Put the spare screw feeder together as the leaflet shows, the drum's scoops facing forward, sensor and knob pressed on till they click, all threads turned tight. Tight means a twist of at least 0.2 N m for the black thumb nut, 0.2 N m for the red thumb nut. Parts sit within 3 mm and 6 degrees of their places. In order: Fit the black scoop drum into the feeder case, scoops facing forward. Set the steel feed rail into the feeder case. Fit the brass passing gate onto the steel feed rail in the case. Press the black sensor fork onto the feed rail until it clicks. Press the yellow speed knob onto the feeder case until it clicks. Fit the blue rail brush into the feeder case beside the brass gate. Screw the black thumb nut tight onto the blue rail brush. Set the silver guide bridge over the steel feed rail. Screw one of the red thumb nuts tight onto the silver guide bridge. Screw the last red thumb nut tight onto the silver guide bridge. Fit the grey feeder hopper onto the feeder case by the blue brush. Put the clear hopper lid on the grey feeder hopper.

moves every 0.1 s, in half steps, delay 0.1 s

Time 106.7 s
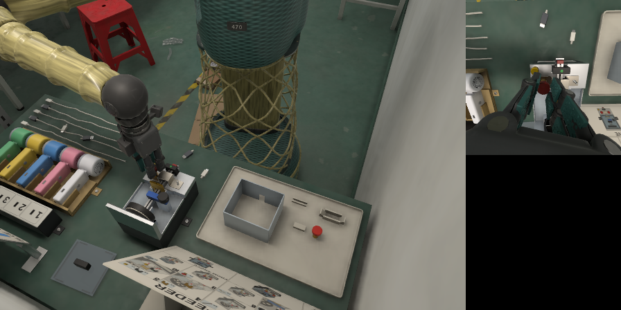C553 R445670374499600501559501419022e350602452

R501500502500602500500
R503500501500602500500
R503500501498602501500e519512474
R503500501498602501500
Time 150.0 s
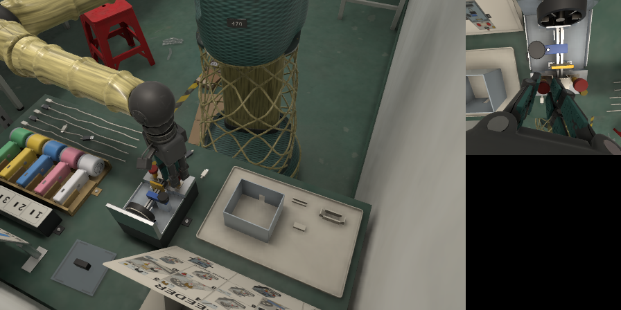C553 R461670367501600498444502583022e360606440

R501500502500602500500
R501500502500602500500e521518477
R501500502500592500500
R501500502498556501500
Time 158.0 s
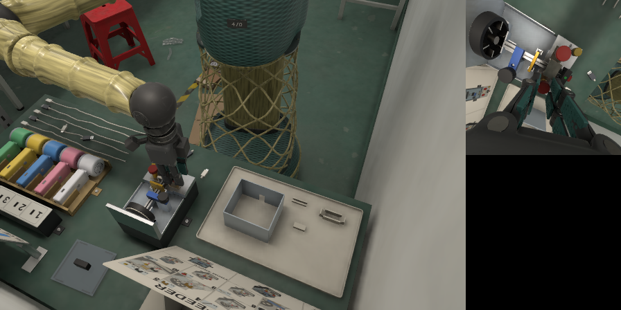C553 R461670367500600500523500597022e361605440

R501504502500500500508
hold
hold
R502498503498496501500
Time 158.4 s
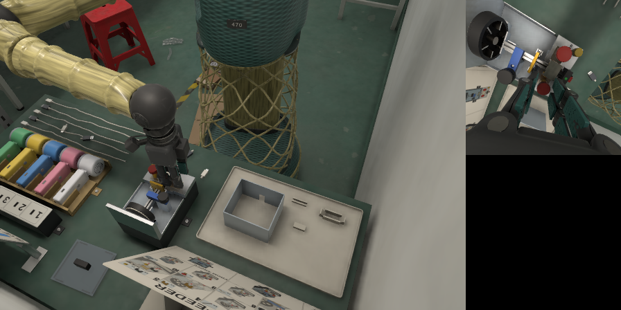C553 R461670367500600500523500597030e360606440

R502500503498464501500
R501500502500424500500
R503500501500404500500e520520480
R503500501500398500500
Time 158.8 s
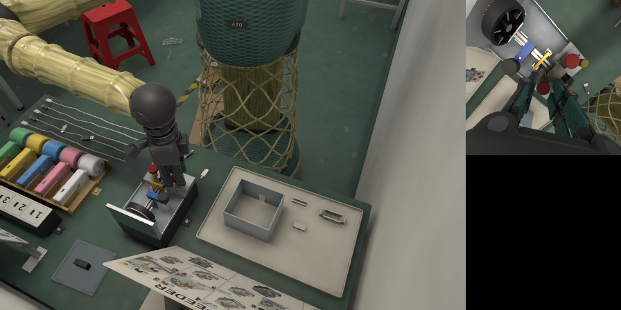C553 R461670367500600500477500597030e360605440

R502500503500396500500e521526477
R501496502500396500500
R502502503501398502500
R502504503500396500500e519522481
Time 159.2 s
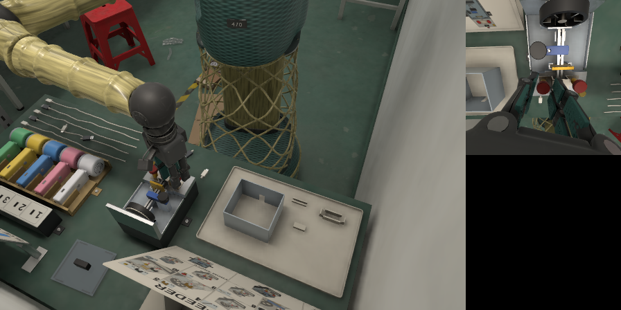C553 R461670367500600500416500554030e360606440

R503500501500396500500
R501498502500398500500e517522479
R503496501498398501500
R502502503498396501500e519520481
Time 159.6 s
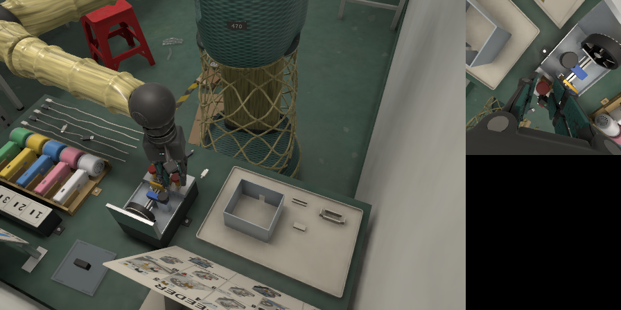C553 R461670367500600500402500480030e360606440

R502504503500396500500
R501500502500396500500
R501496502500398500500e521518477
R502500503501398502500
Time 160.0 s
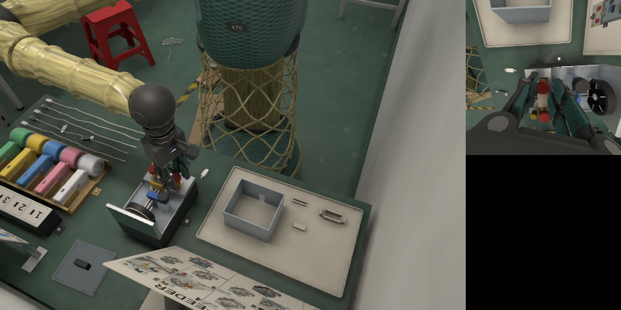C553 R460670367500600500444500417030e360607440

R504502502500396500500e521522477
R504504502500396500500
R501500502500398500500e517516482
R502500503498398501500
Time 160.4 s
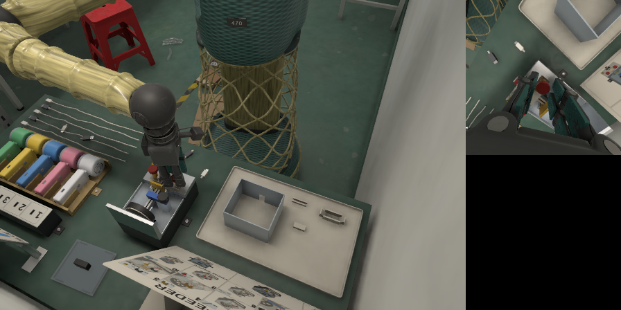C553 R461670367500600500518500402030e360607440

R501498502498396501500e517518482
R501498502501396502500
R502502503501396502500e521524477
R503500501500398500500
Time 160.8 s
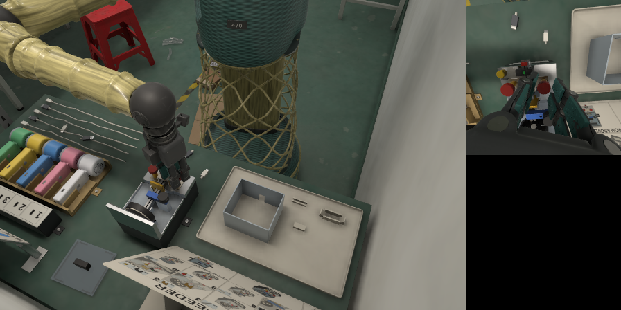C553 R461670367500600500582500442030e360608440

R503502501500398500500
R502502503500398500500e519520481
R502500503500396500500
R501500502500396500500e519518481
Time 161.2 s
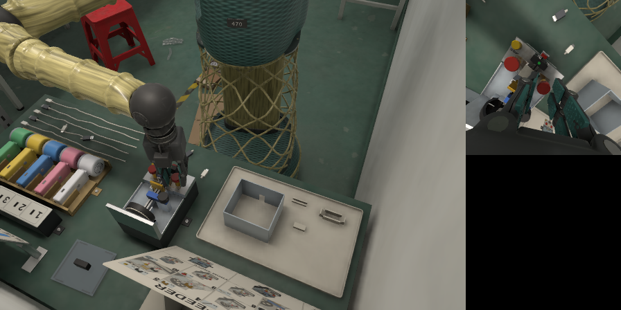C553 R461670367500600500599500516030e360608440

R503498501498396501500
R504500502498402501482e519520478
R503498501500436500500
R501502502500476500500
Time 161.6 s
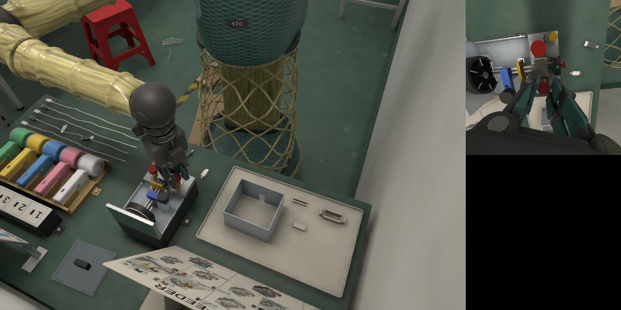C553 R461670367500600500569500573022e360608440

R501502502
R501502502500506500500
R501502502500540500500
R501502502500578500500e520514480
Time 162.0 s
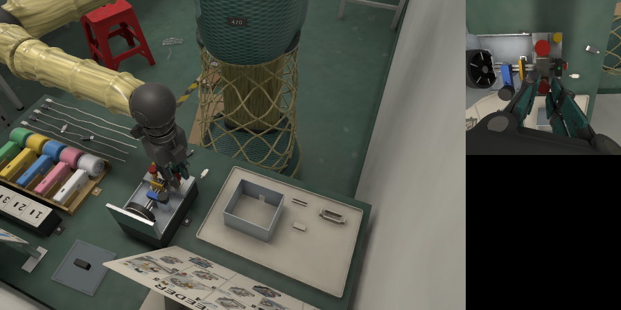C553 R461670367500600500575500566021e360608440

R501502502500600500500
R501502502500604500500e519518481
R501502502500604500500
R501502502500604500500e517520479
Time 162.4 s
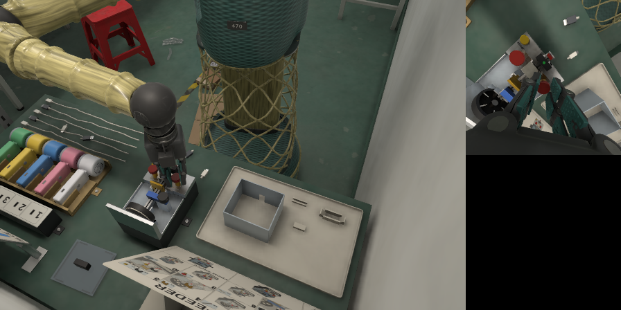C553 R461670367500600500600500497021e360608440

R501502502500604500500
R501502502500604500500
R501502502499604498500e519520481
R501502502499604498500
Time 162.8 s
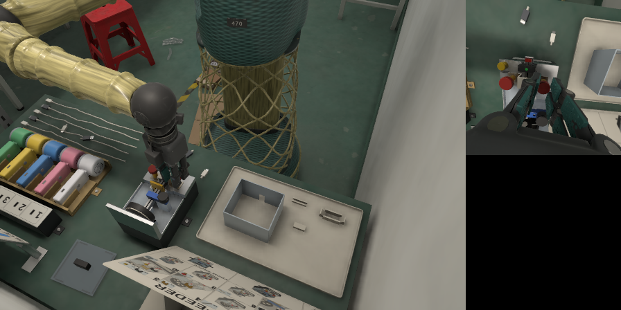C553 R461670367500600500569500428021e360608439

R501502502499604498500
R501502502499604498500e519518481
R501502502499604498500
R501502502499604498500
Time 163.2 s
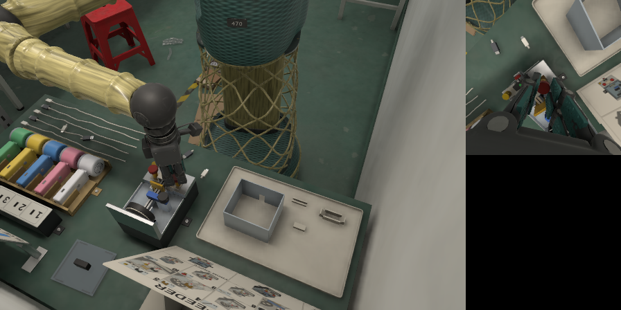C553 R461670367500600500499500400021e360607439

R501502502500604500500e517516482
R501502502500604500500
R501502502500602500500e517516482
R501502502500602500500
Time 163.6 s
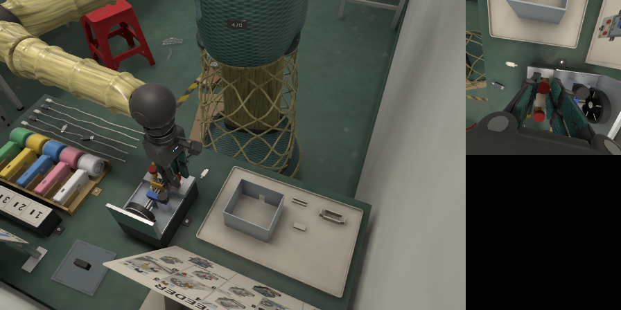C553 R461670367500600500429500429021e360607440

R501502502500604500500e517518479
R501502502500604500500
R501502502500604500500
R501502502500604500500e519520481
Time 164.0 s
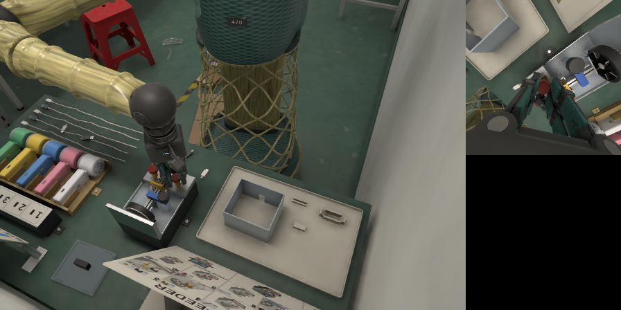C553 R461670367500600500400500499021e360606440

R501502502500602500500
R501502502500602500500
R501502502500604500500e517512482
R501502502500604500500
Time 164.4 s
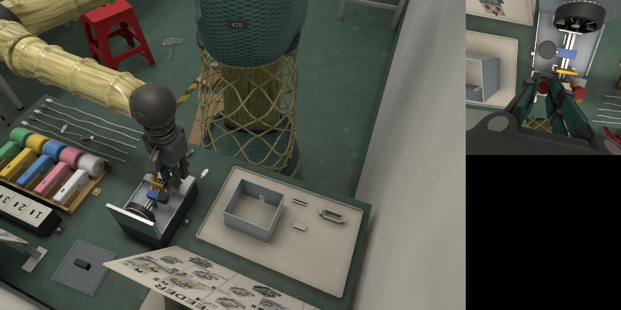C553 R461670367500600500427500569021e360606440

R501502502500604500500e517518479
R501502502500604500500
R501502502500604500500e519516481
R501502502500596500500
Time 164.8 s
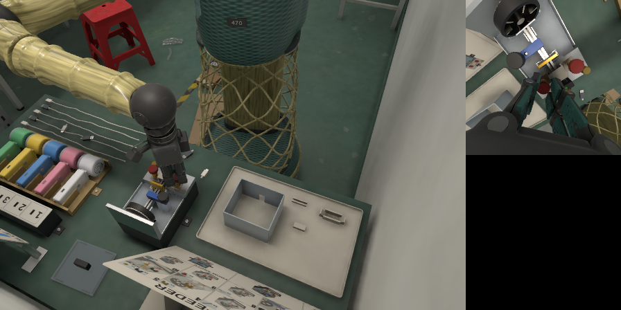C553 R461670367500600500496500600021e361605440

R501502502500560500500
hold
hold
R501502502498500501500
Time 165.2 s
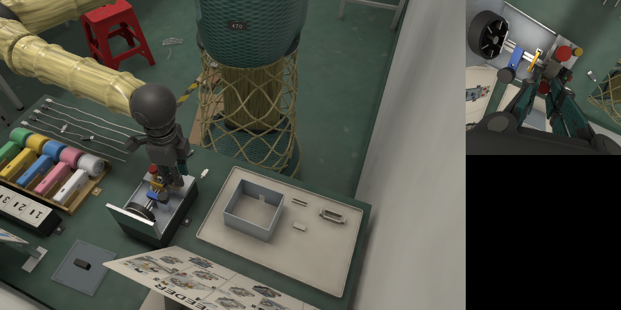C553 R461670367500600500523500597021e361605440

hold
hold
R501502502500500500510
R501502502500500500508
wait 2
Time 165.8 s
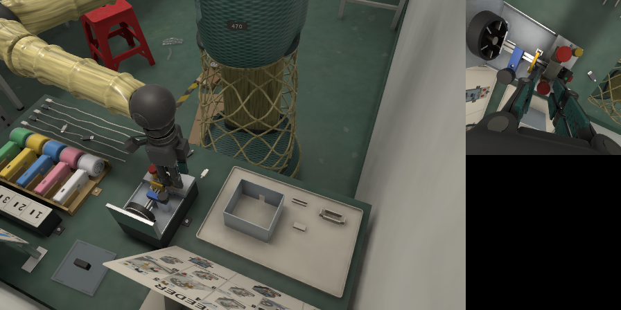C553 R461670367500600500523499597030e361605440

R502498503498492501500
R501500502498456501500
R501500502500418500500e519522478
R504500502500402500500
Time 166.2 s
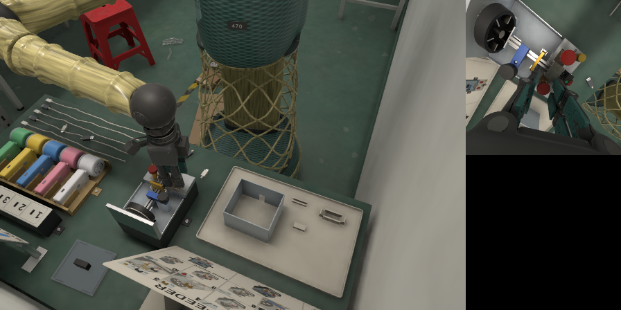C553 R460670367500600500492500600030e360605440

R504502502500398500500
R502502503500396500500e519520481
R501498502500396500500
R501498502498396501500e517524482
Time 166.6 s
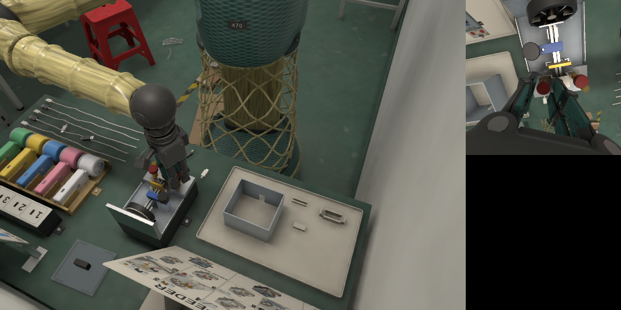C553 R461671367500600500425500566030e360606440

R503498501498396501500
R502502503501398502500
R501498502501398502500e518520476
R502500503500396500500
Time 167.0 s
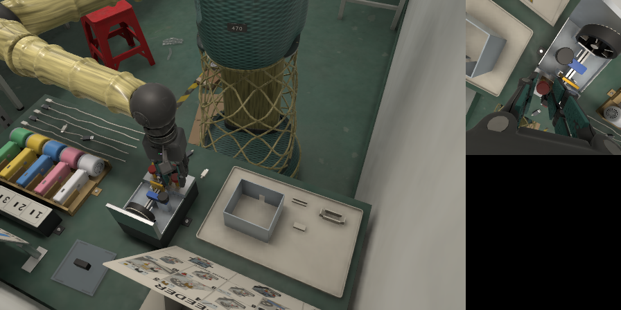C553 R461670367500600500400500495030e361606440

R502502503500396500500e519522481
R501504502500398500500
R503498501500398500500
R503496501500396500500e517518479
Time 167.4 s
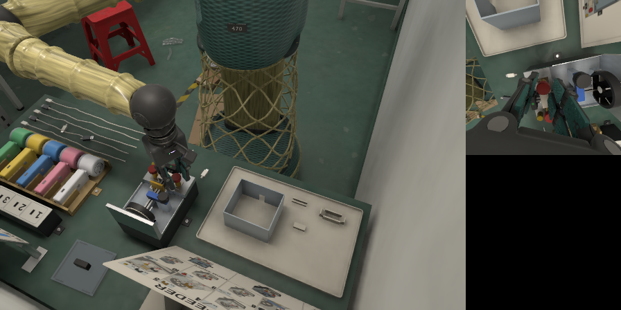C553 R460670367500600500432500427030e360606440

R502502503501396502500
R501502502500398500500e521524477
R501502502500396500500
R502500503498396501500
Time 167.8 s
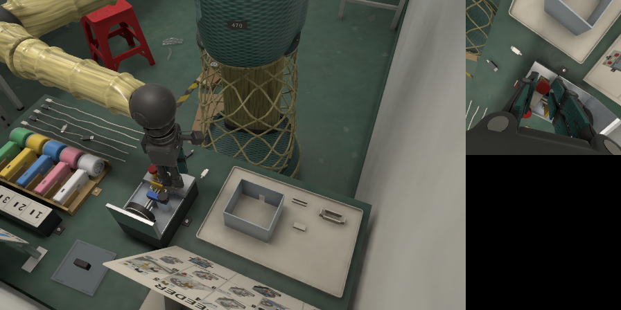C553 R460670367500600500503500400030e360608440

R504500502498396501500e520520480
R504500502500398500500
R501500502501398502500
R500496500500396500500e519516478
